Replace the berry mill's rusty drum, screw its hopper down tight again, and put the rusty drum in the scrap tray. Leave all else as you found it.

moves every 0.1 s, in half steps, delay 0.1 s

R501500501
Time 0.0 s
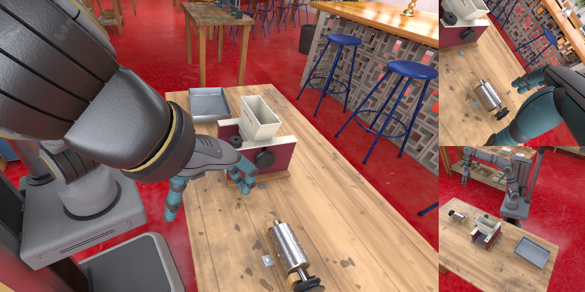C540 R500560293500600500587500550081t513490603i518589604m503590605e431534335

R506502519500494500500t500506501i500494501m500494500
R512508546500482500500t500511501i500489501m500488500
R518514579500470500500t500511501i500488501m500488500
R522518600500462500500t500512500i500489500m500488500
R525520613500456500500t500511500i500490500m500489500
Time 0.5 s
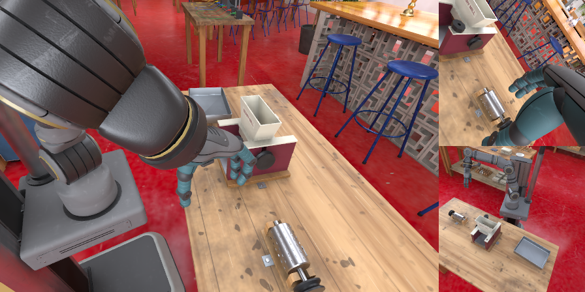C540 R502562300500600500581500558065t513500605i518577606m503578605e430534337

R527520617500454500500t500512500m500496500
R528520621500452500500t500502500i500499500m500499500
R526520620500454500500t500503500i500498500m500499500
R526522620500454500500t501517498i500488499m500492499
R528522619500454500500t500501500i500498500m500497500
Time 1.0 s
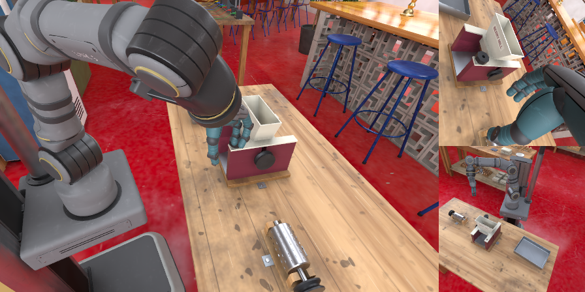C540 R507566324500600500559500581048t513510605i518570606m503571605e429533341

R528522619500454500500t500508499i500495499m500496499
R528522619501454501500t500491500i500506500m500502500
R528522619501454501500t500494500i500504500
R528520619500454500500
R525520610501458499500
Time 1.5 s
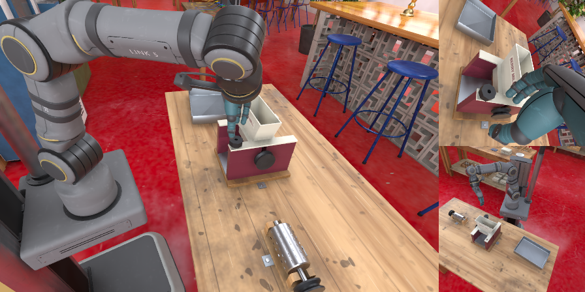C540 R512570348500600500530501595043t513512604i518568605m503568605e433533343

R522516597501462499500
R514512569501474499500t500499500
R510506540500484500500
R504502516
R501500504
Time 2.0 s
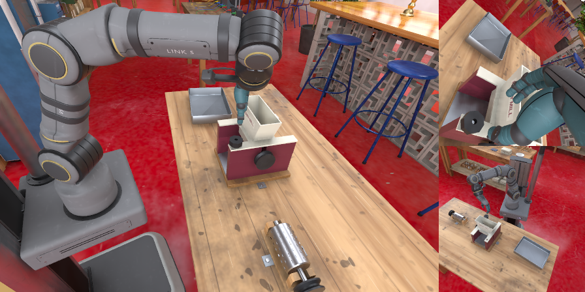C540 R516573364500600500509500600046t513510604i518569605m503569605e439535345

hold
hold
R500518497500488500500
R497538497501474501500
R497556497501464501500
R496562496501460501500
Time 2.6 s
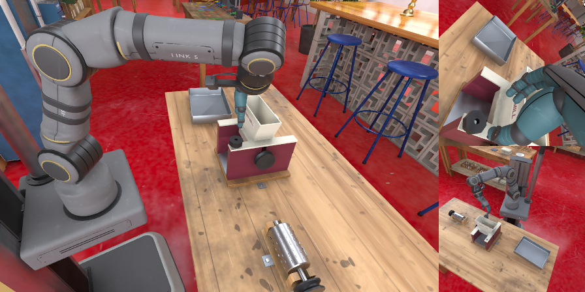C540 R515576364500600500501500600046t513510604i518569605m503569605e441536345

R497564497500460500500
R497566497500464500500
R499562499500474500500
R499554499500484500500
R500536500500492500500
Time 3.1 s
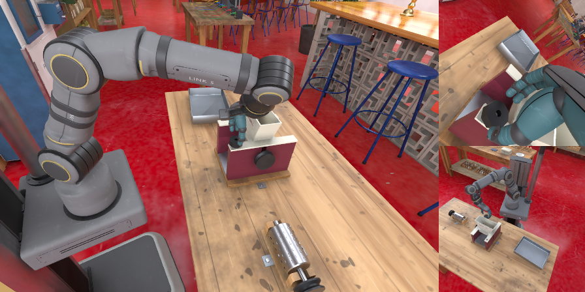C540 R515589363500600500476500597046t513510604i518569605m503569605e446538344

R500518500
hold
hold
hold
R509498522
R517498542500498500500
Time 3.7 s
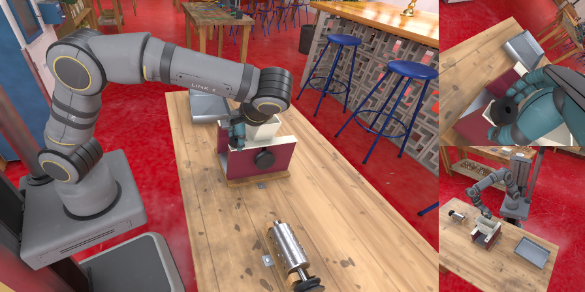C540 R515593363500600500474500597046t513510604i518569605m503569605e447539344

R516498556
R506498554
R490498548
R473498539t501508500
R461498523t504509501
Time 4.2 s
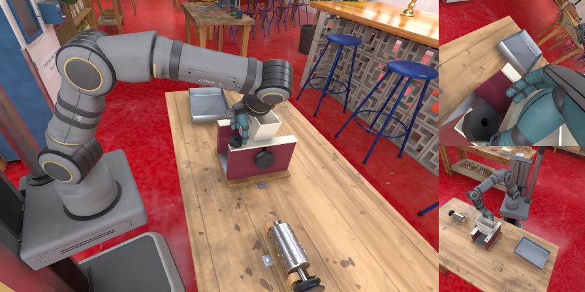C540 R516593372500600500473500596053t508504604i518569605m503569605e449540345

R455498504t507510501
R458498481t511507501
R467500465t513503501
R488500454t512497501
R506502454t508493501
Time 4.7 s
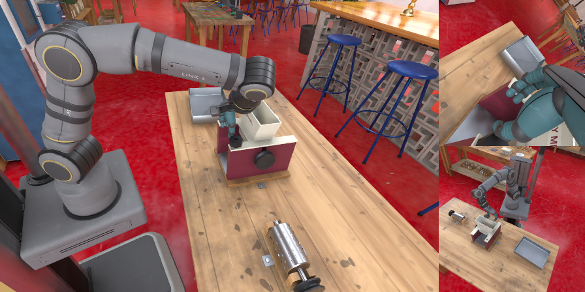C540 R509592372500600500473500596037t513520604i518569605m503569605e442536346

R527502461t504491501
R539502475t500489500
R544500495t497489500
R543500514t492491500
R530500532t490495500
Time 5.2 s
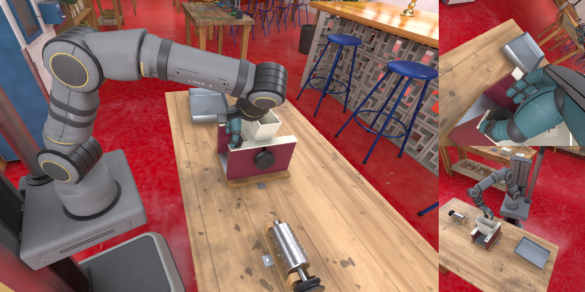C540 R514592366500600500473500596049t524508604i518569605m503569605e446538345

R515500543t489500500
R494500544t491506500
R476498539t493509500
R461498523t499511500
R453498505t504512500
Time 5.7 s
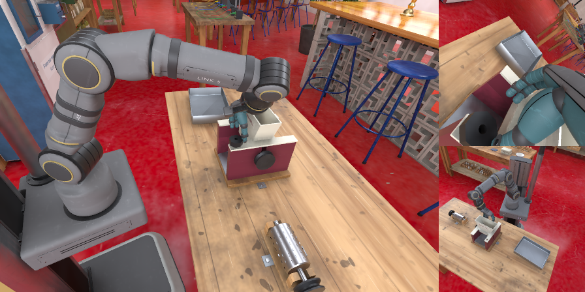C540 R515592374500600500473500596054t504502603i518569605m503569605e448539346

R458498484t509511501
R466500466t514506502
R488500454t514499502
R508502452t512494502
R527502461t508490501
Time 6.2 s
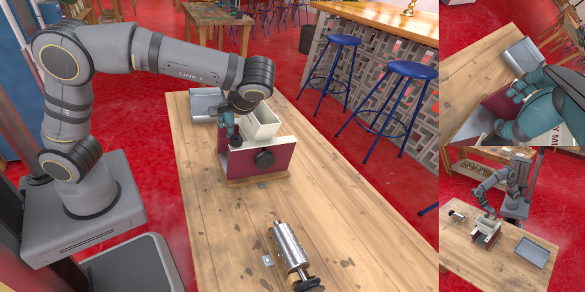C540 R509591371500600500473500596034t513522603i518569605m503569605e441536346

R541502473t503487501
R546502493t497486501
R542502513t496487501
R530502532t492491500
R515500543t492498500
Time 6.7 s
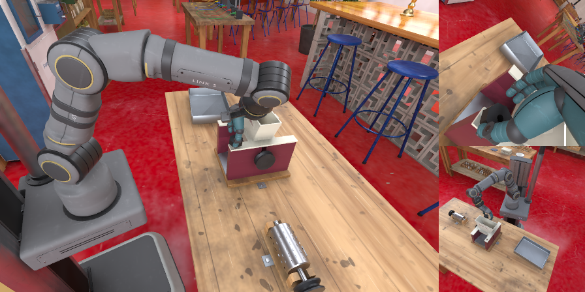C540 R515592367500600500474500596053t524503604i518569605m503569605e447539345

R494500544t491504500
R477500540t490509500
R461500528t493514500
R452500509t500515500
R457498486t507513501
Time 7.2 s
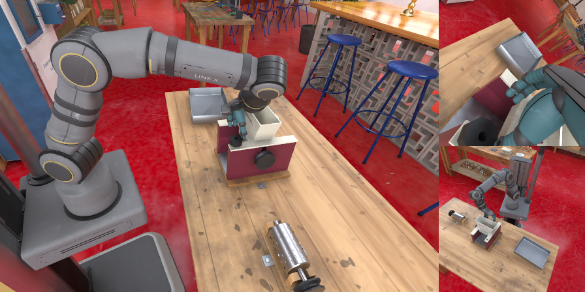C540 R514592374500600500473500596052t501504603i518569605m503569605e447538346

R467498465t513509501
R486500453t514502502
R506502451t513495502
R527502461t509490502
R541502473t505485502
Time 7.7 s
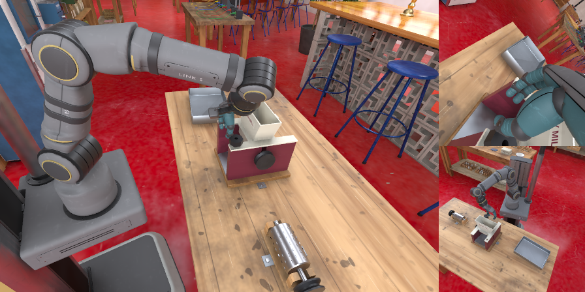C540 R509591369500600500473500596032t516524603i518569605m503569605e442536346

R546502493t499483501
R545502513t496484501
R533502532t492489500
R515502543t491496500
R494500544t491503501
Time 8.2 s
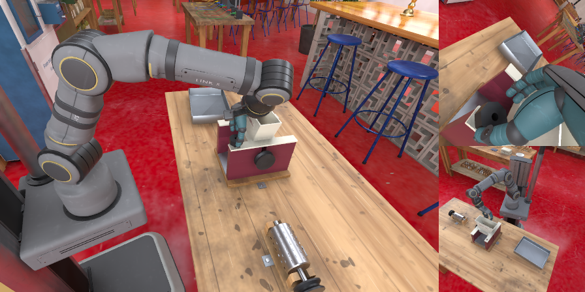C540 R516591369500600500474500596057t523500604i518569605m503569605e448539345

R476500541t490508501
R461500528t491513500
R453500511t498517500
R457498486t506516501
R466498466t513512501
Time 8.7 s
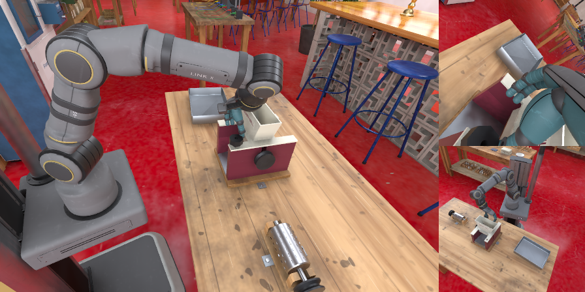C540 R512591375500600500472500596048t497508602i518569605m503569605e445538347

R485500454t515505501
R505502449t514497502
R526502460t511491502
R541502473t506488502
R545502496t500487501
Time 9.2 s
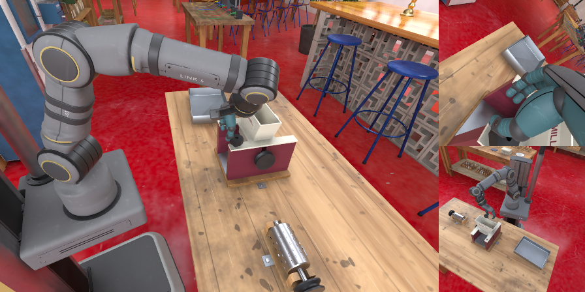C540 R510591367500600500473500596037t520519603i518569605m503569605e442537345

R543502514t496489501
R531502534t495494501
R514502544t494500501
R491500544t493505501
R473500539t494510500
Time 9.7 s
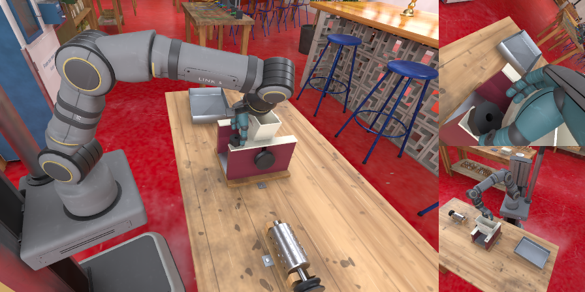C540 R517591370500600500473500596058t515499604i518569605m503569605e449540345

R461500523t498513500
R455502504t504514501
R458502481t509510501
R470502462t511504501
R490500454t508499500
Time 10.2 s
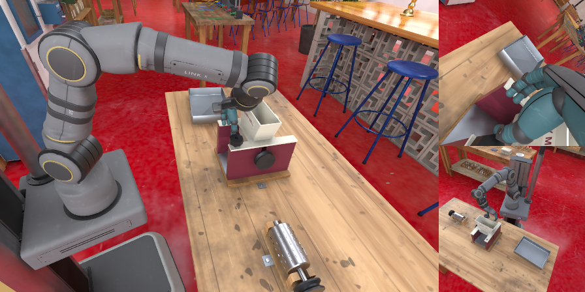C540 R510591374500600500473500596039t510517604i518569605m503569605e443537347

R510500452t504496500
R530500453t501494500
R543502458t498493501
R538502468t495493501
R523502484t495496500
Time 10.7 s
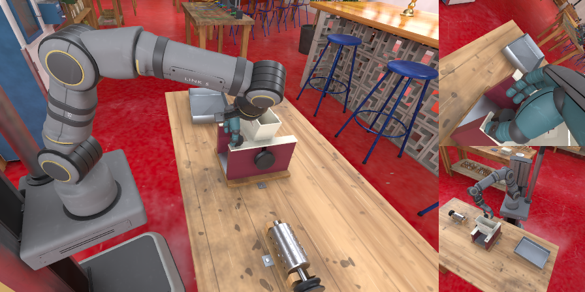C540 R513591364500600500473500596044t517512605i518569605m503569605e444537345

Rt497499500
hold
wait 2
R500500500500470500500t499503500i500497500m500498500
R500500500500446500500t499505500i500495500m500496500
R501500501500446500500i500495500m500495500
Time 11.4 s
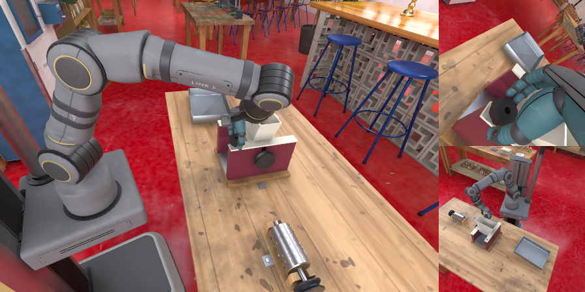C540 R514591363500600500471500596046t513510605i518568605m503569605e448539344

R503500500500466500500t500505500i500495500m500495500
Rt500504500i500495500m500496500
Rt500504500i500495500m500496501
Rt500505500i500495500m500496501
R500496500t500505500i500499500m500495500
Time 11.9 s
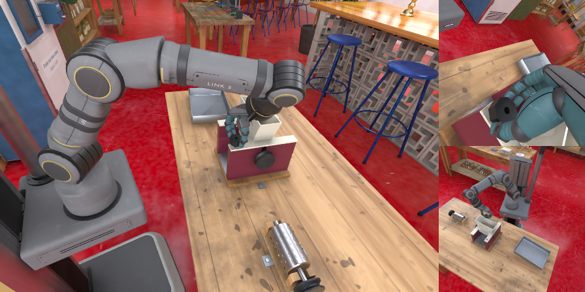C540 R515591363500600500449500586032t513516605i518561605m504562605e453542344

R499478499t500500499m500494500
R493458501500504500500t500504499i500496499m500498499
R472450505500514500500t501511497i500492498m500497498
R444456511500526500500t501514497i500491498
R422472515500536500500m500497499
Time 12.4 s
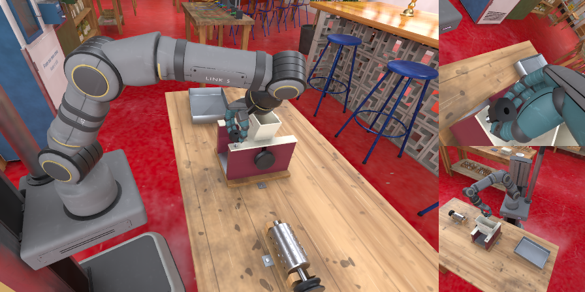C540 R514586363500600500450500587029t512517604i518559605m503559605e451541344

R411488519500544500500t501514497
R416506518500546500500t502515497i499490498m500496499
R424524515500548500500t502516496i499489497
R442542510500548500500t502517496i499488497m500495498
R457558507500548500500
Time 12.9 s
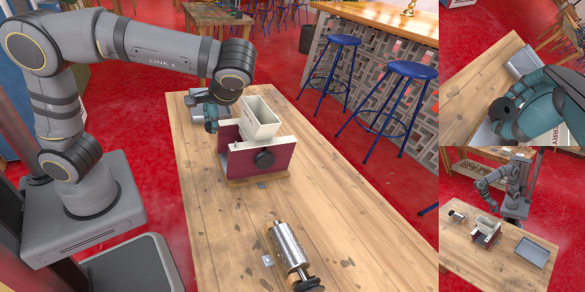C540 R497584367501600500477500597028t512519604i518559605m503559605e429532347

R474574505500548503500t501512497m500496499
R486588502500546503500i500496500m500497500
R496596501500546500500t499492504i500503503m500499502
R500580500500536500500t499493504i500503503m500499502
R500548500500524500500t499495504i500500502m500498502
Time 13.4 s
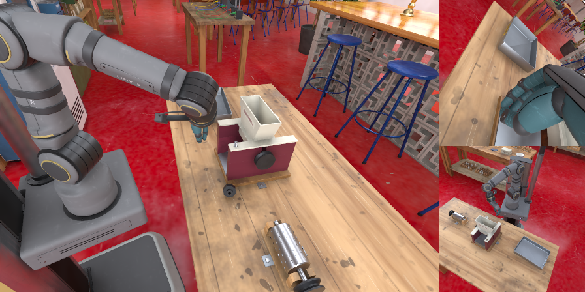C540 R491599368500600500511500599003t514535601i517547603m503552604e417531349

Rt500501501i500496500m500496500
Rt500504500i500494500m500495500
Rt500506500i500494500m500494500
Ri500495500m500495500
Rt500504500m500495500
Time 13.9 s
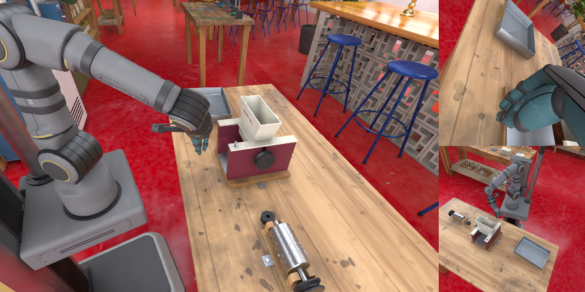C540 R491605368500600500521500598002t513532604i518545606m503548605e416531349

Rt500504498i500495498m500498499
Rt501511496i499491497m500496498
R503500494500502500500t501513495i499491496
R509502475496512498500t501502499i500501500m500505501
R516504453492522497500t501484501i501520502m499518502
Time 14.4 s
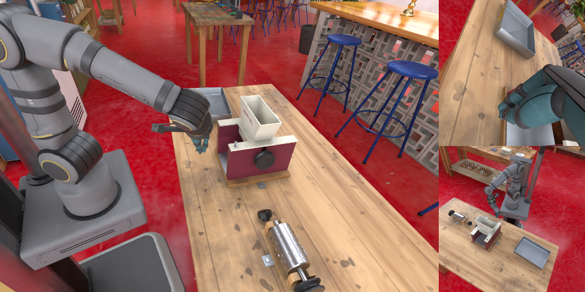C540 R491605367500600500521500598000t512537604i517542605m503542604e416531349

R522506433489532494500t501473501i501524501m500526501
R526506425488536492500i500523499
R527506423486536491500m501513499
R527506423486536491500t500493499
R531506428485536489500i500503500
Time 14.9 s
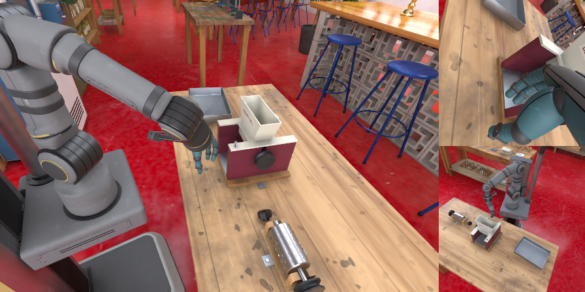C540 R496606354503600492542506590045t512511605i518568605m503569605e415531349

R535508432486536488500
R541508438486536488500
R545510445485536487500
R550512451485536487500
R555512460485534484500
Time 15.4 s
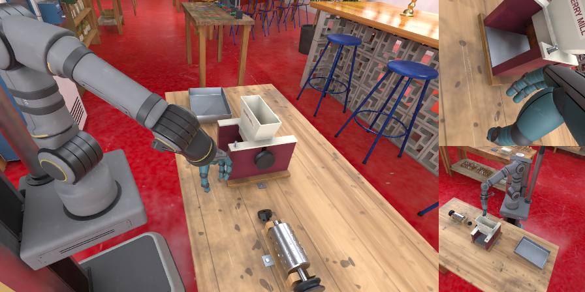C540 R503608340508598481564510576048t512509604i518570606m503570605e415531349

R561514466485534484500
R566516471484532482500
R572516480484532480500
R578518488484532480500
R582518495484532480500
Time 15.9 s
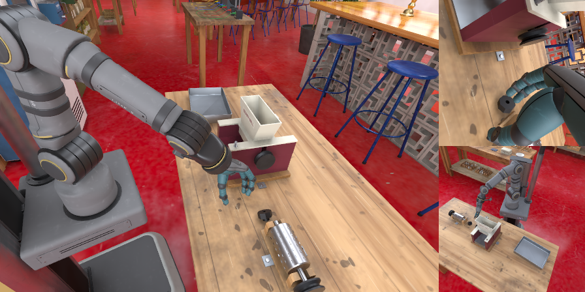C540 R516611333513594468581509558048t512509604i518570606m503570605e421532348

R585520501484530480500
R583518505485526478500
R576516509487522480500
R552510509491512484500
hold
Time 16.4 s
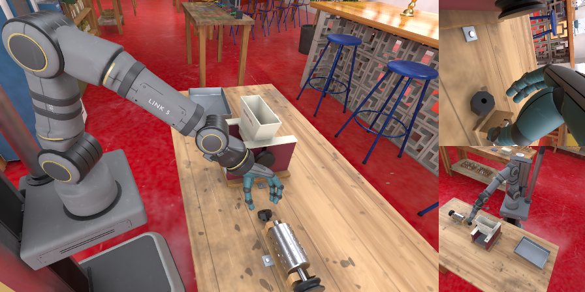C540 R532615332517588456592502540048t512509604i518570606m503570605e432533346

R510500502
hold
hold
R500504500
R499526499
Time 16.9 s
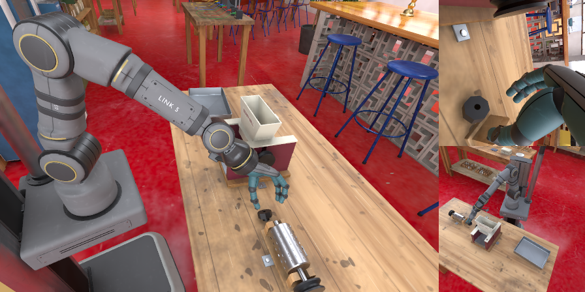C540 R534615333520587454592500539048t512509604i518570606m503570605e435534348

R499550499500502500500
R499564499
R500560500
R500538500
R500520500
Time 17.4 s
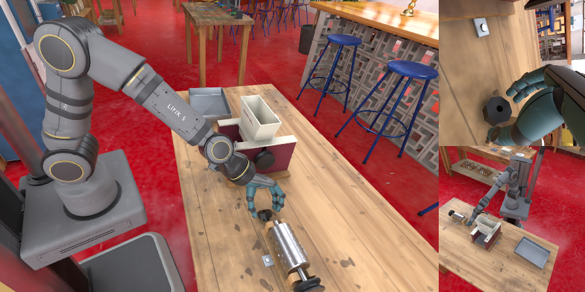C540 R534625333519587454592500538048t512509604i518570606m503570605e439535351

hold
hold
R501500499
hold
hold
hold
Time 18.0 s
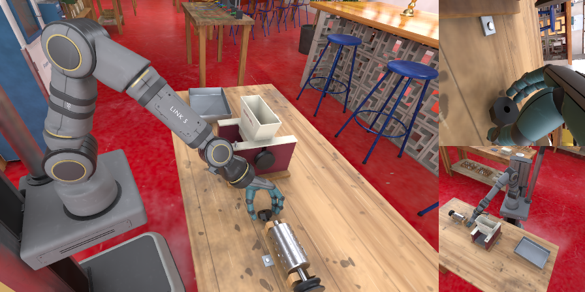C540 R534626333519587454592500538048t512509604i518570606m503570605e441536353

Rt500506500i500496500m500495500
hold
Ri500496500m500495500
Rt500504500i500495500m500495500
Rt500504500i500494500m500495500
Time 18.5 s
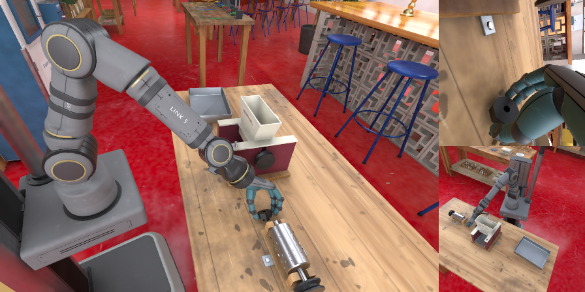C540 R534626333519587454592500538038t513515604i518566606m504565605e441536353

Ri500494500m500495500
Rt500503500i500494500m500495500
Rt500499500i500494500m500495500
Rt500502500i500497499m500499500
Rt501509498i500494498m500499499
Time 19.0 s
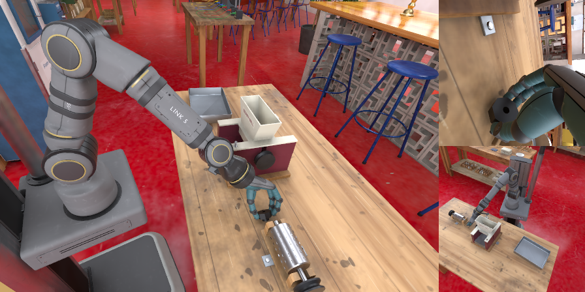C540 R534626333519587454592500538031t512515604i518559606m504559606e441536353

Rt501517497i499492498m500498499
Rt502518496i499491497m500496498
R497486500501500501500i499489497m500495498
R490460498503498503500t502516496i500488497m500494498
R476444495504496504500
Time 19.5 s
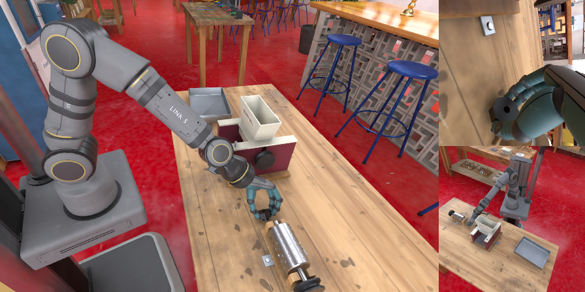C540 R534626333519587454592500538028t513518604i518559605m503559605e441536352

R452450490505494509500
R433466489508490514500
R418482488511486517500
R400490489516482520500
R386492494522478524500
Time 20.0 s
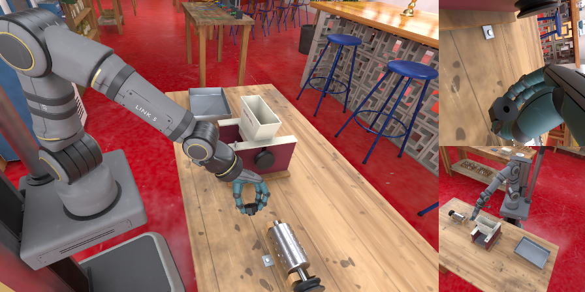C540 R522618331514590459590506543027t513518604i519559605m503558605e428532346

R382492505526474525500
R390492520527472527500
R407494537529470528500
R423498552529472528500
R439502567530472527500
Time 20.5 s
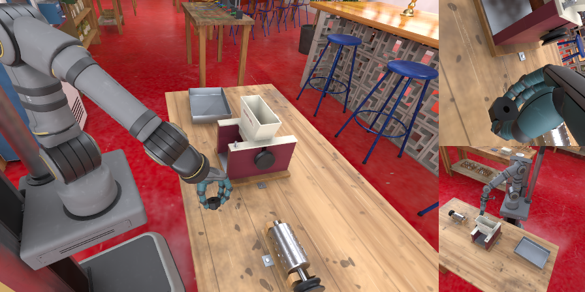C540 R500617334504597477579511560027t513518604i519559605m503558605e416532353

R453504579530472527500
R467506591532470525500
R478506600532470525500
R486506606533470521500
R490510607532472520500
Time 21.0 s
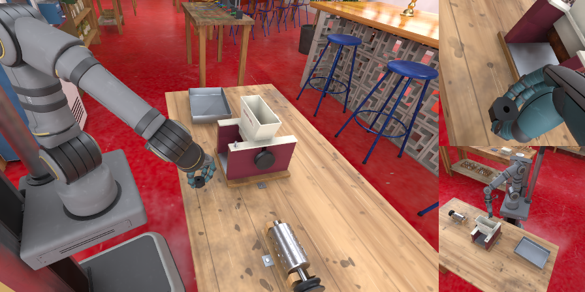C540 R491618352490599497563509577027t513518604i519559605m503558605e416532352

R492522597529474517500
R494536579525480512500
R497546549517488509500
R499548525510494505500
R500534508
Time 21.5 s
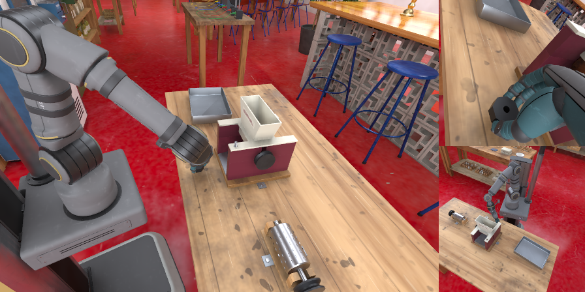C540 R489623369479597512550500587027t513518604i519559605m503558605e425532347

hold
hold
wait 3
R503500500
Rt502516496i498488497m501496499
hold
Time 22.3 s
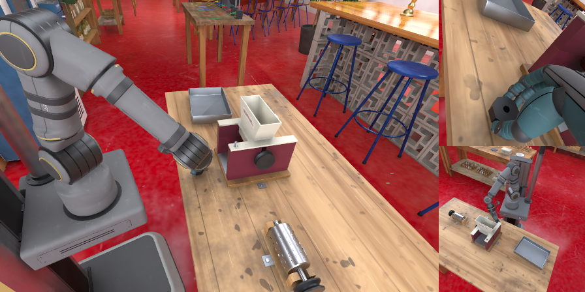C540 R489627370479597513549500587027t513518604i519559605m503558605e429533346

hold
Rt501512498i499491498m500497500
Rt500504500i500497500m500499500
Rt500499500i501500500m500501500
Rt500499500i501501500
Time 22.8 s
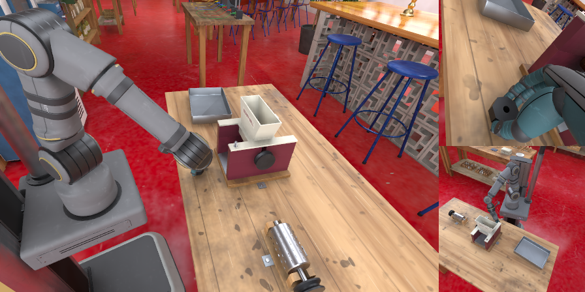C540 R489627370479597513549500587029t513518605i518560606m503559605e429533346

Rt500498500i500502500m500502500
Rt500498500i500503500m500503500
Rt500494500i500507500m500507500
Rt500490500i500511500m500512500
Rt500485500i500515500m500516500
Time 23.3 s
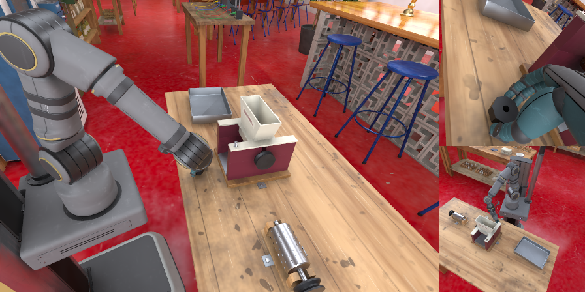C540 R489627370479597513549500587039t513513605i518565606m503564605e429533346

Rt500485500i499515500m500516500
Rt500490500
Rm500505500
R501494499499502499500i500501499
R500466500496508496500
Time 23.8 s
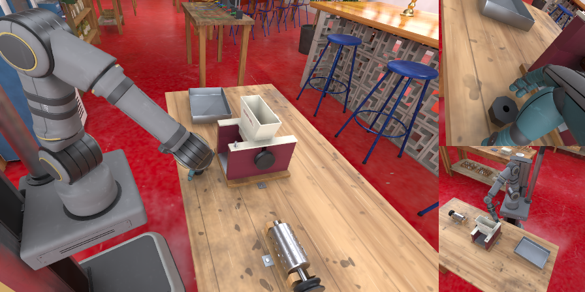C540 R490627370479597513549500587072t512497605i517582606m503581605e429533346

R500430500492516494500
R499390501489524491500
R499368501488528490500e383504570
R499356501486532488500
R499352501486534488500
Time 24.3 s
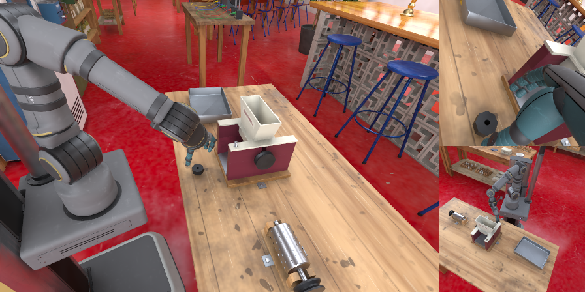C540 R490609370486599509561502580072t512497605i518581605m503581605e415532353

R500350503488534487500
R504352504488534487500e436528551
R526360511489538485500e467520541
R553378519489540488500e505506528
R589412529493542493500e545490507
